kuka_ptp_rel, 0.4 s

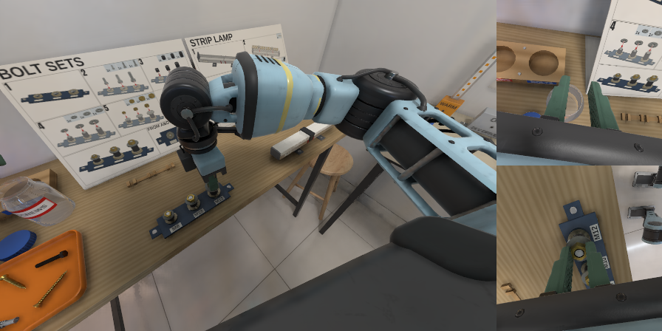R joints 127 17 -85 99 -87 95 160, 481 -24 857, 0 0 -100, -98 -21 0, 18. L joints 119 68 -65 127 -124 87 64, 559 338 975, 74 13 -66, 17 -99 0, 25. Torso joints 284. Base. Head -20 48. Camera 225 -27 1182, 63 -23 -74, -34 -94 0

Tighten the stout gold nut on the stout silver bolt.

R: PTP_REL {A1 -0.08, A2 0.01, A3 0.10, A4 0.03, A5 -0.05, A6 0.07, A7 -2.98}
R: GRIP(0.5)
